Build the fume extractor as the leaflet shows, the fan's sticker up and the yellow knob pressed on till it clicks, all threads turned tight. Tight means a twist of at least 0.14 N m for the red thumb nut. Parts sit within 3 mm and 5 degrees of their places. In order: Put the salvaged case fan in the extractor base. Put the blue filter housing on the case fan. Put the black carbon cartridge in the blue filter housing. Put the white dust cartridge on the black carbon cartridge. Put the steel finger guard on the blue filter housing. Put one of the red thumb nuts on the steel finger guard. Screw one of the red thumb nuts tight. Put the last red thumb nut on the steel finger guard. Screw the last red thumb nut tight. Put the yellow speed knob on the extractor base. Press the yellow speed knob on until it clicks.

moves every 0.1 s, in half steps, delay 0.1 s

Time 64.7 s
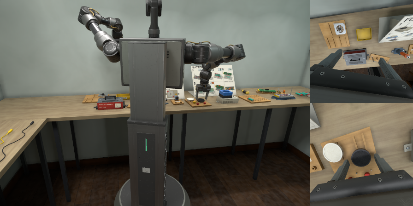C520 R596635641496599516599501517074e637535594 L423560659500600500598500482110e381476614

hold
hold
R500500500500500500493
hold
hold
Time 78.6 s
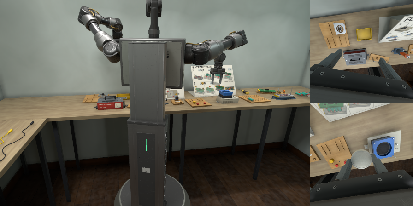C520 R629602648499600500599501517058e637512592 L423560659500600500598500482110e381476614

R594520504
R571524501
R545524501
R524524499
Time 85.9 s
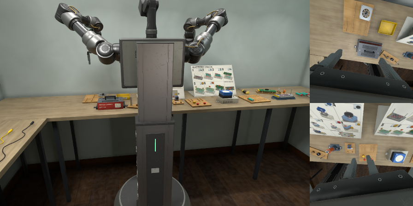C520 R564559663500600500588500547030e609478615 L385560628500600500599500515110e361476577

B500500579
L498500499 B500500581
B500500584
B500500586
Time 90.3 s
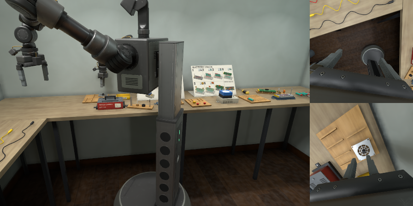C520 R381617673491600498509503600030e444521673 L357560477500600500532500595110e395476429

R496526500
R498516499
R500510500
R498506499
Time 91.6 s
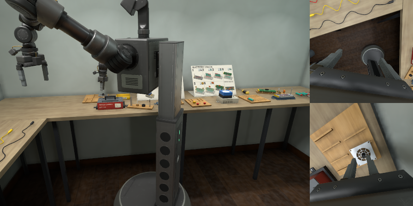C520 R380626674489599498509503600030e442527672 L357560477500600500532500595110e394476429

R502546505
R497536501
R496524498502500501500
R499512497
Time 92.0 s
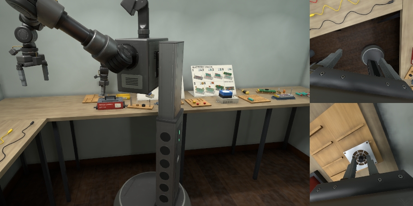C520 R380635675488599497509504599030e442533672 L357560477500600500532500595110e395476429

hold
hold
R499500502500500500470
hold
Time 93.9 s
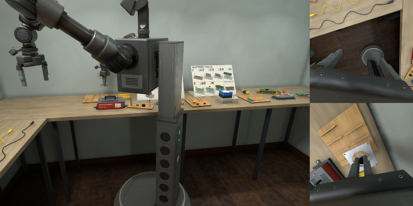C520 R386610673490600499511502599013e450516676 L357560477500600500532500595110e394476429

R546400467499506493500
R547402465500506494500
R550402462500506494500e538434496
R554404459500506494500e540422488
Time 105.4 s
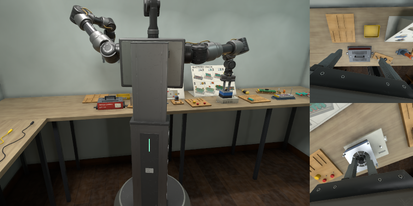C520 R649617650500600501600500495027e642524593 L409560650500600500600500493110e373476602

R482446490500498500506
R451440477500494500500
R418454462500492500500
R399472456500492500500
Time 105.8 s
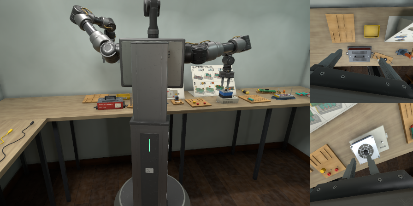C520 R642608646500600501600500498033e643520589 L409560650500600500600500493110e373476602

R394484454500490500500e508488480
R392494453497490501500e500488496
R390498452497490501500
R391504450497490501500
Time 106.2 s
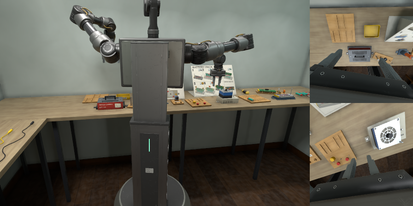C520 R621605637500600501600500504033e646517584 L409561650500600500600500493110e373476602

R393510451499490502500
R394520454499490502500
R395532454499490502500
R409550462497492501500e467518560
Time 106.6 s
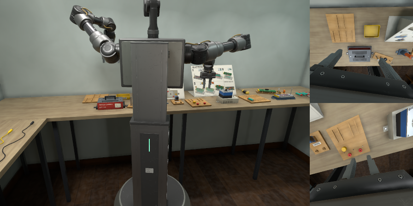C520 R599607627501600501599499512033e643517589 L409560650500600500600500493110e373476602

R425566467497494501500e464526561
R453566478499496502500e471536544
R477554488
R493540495
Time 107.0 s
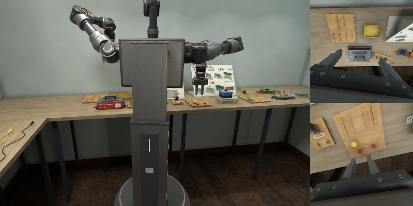C520 R586619621501600500599499515033e636522600 L409561650500600500600500493110e373476602

R498528499
R500518500
R498510499
R500506500
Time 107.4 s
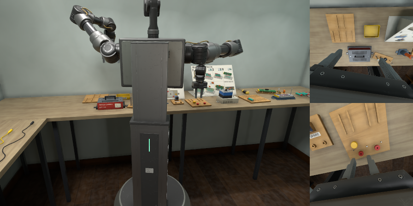C520 R585625621500600500599500515033e636527602 L409560650500600500600500493110e373476602

R500504500
hold
hold
hold
R500520500
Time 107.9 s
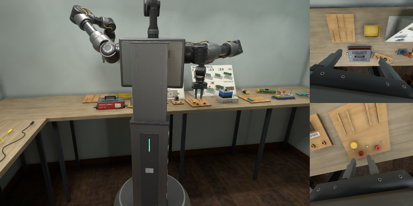C520 R585626621500600500599500516033e636528602 L409560650500600500600500493110e373476602

R498542499
R498552499498498499500
R500546500
R500536500
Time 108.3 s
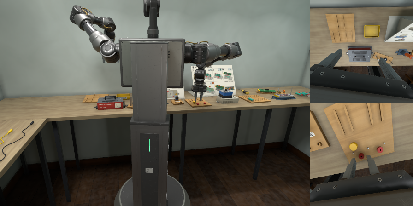C520 R585632621500600500599500516033e635533603 L409560650500600500600500493110e373476602

R501524498
R501512498
hold
R500500500
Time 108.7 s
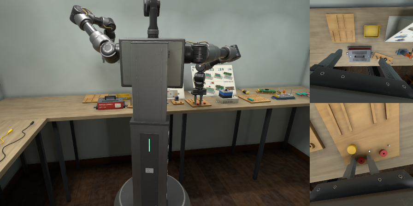C520 R585638620500600499599500517033e634536604 L409560650500600500600500493110e373476602

R500500500500500500467
hold
hold
hold
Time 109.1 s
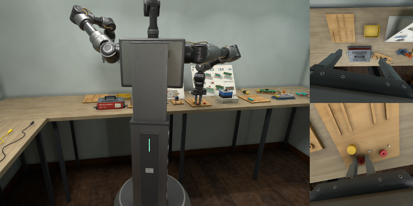C520 R585638621500600499599500516018e634536604 L409560650500600500600500493110e373476602

hold
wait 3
R500484500
R500466500
R502442501e506458496
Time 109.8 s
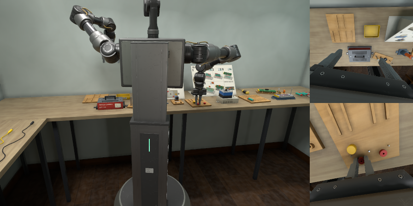C520 R585637621500600499599500517017e634536604 L409561650500600500600500493110e373476602

R506422502500498500500e506444490
R517406505500492500500e517432475
R536400508500486500500
R558406516500478500500
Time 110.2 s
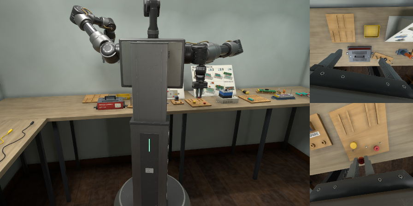C520 R586625621500600500598500518017e637525600 L409561650500600500600500493110e373476602

R578422521498472499500
R591442525498468499500
R601458529500464500500
R607474529501460498500
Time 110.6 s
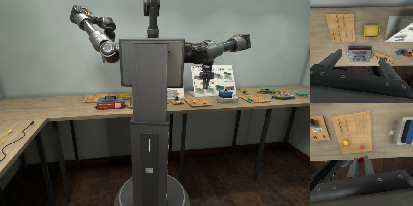C520 R601605625500600500593500537017e644517588 L409560650500600500600500493110e373476602

R609486530501460498500
R607494529501460498500e510500476
R607500529499460497500e502494490
R606504531501460498500
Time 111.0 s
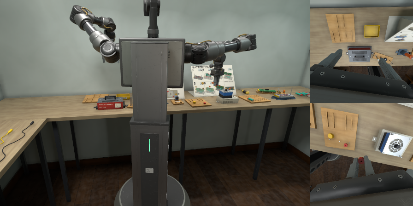C520 R623602632499600500579501561017e648517579 L409560650500600500600500493110e373476602

R608506532501460498500
R604508530501462498500
R599512528501464498500
R580514522502470496500
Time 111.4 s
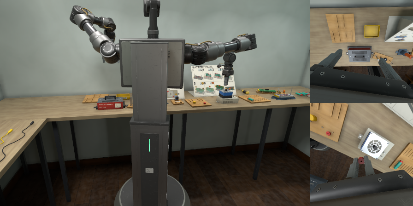C520 R645603638499600499559501581017e648517580 L409560650500600500600500493110e373476602

R557516515500478496500
R534516512499486497500
R519516506501492498500
R509512504
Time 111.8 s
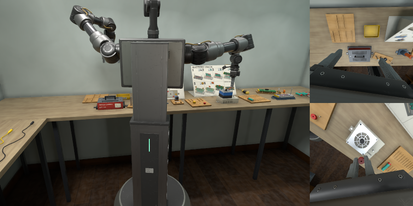C520 R657605642500600499546500589017e645518585 L409560650500600500600500493110e373476602

R504510500
R500508500
hold
hold
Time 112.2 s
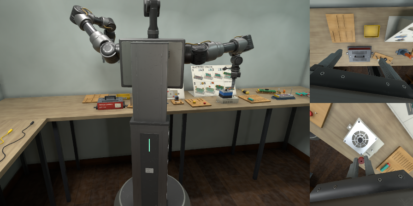C520 R659608642501600500544500590017e645519586 L409560650500600500600500493110e373476602

R500500500
hold
hold
R500508500
R500514500497500501500
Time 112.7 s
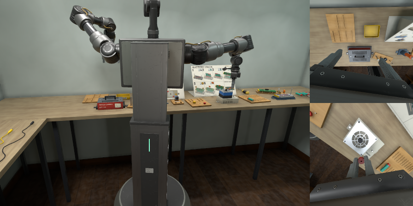C520 R659608642501600500544500590017e645519586 L409560650500600500600500493110e373476602

R500518500
R500516500
R500512500
R500508500
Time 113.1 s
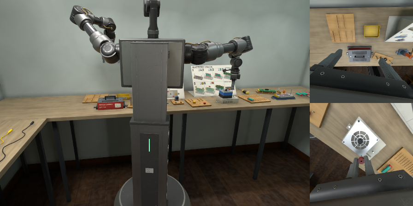C520 R659612642500600499544501590017e645521587 L409561650500600500600500493110e373476602

R498508499
R498510499
R500512500
R500514500
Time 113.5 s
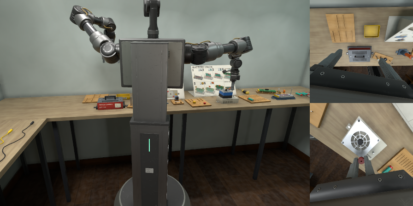C520 R659614642500600499544501590017e645522587 L409560650500600500600500493110e373476602

R500512500
R500510500
hold
R500502500
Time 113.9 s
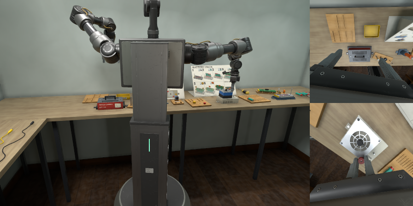C520 R659616642500600499544501590018e645523588 L409560650500600500600500493110e373476602

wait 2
R500500500501542498500
R500500500501586498500
R500500500500608500500e503508497
R500500500501610498500
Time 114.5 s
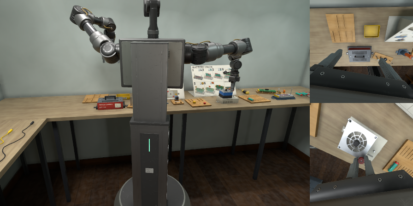C520 R659616642501600499567500574017e645524587 L409560650500600500600500493110e373476602

R500500500501610498500
R500500500501612498500
R500500500501612498500
R500500500501610498500
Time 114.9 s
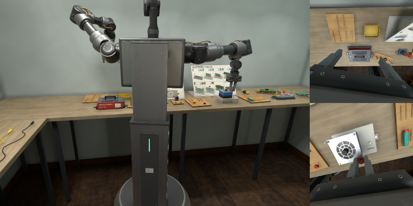C520 R659616642501600499600499504017e645527587 L409561650500600500600500493110e373476602

R500500500501610498500e500498500
R500500500501610498500
R500500500501610498500e498498499
R500500500501610498500
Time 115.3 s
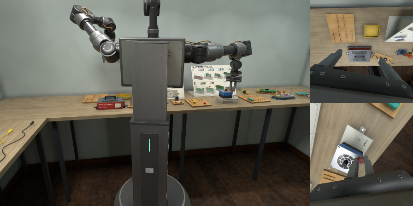C520 R659616642500600499573499432017e645528587 L409560650500600500600500493110e373476602

R500500500501610498500e501500498
R500500500501610498500e500492500
R500500500501610498500
R500500500501610498500e498500499
